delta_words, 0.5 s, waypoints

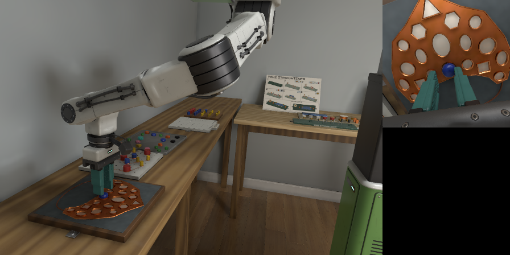R -222 382 725, 0 100 0, -37 0 -93, 29. Base. Camera 431, 1 27 96, 100 -5 0

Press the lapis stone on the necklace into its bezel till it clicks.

R right 9 down 13 away 10 tipaway 0 B500500500
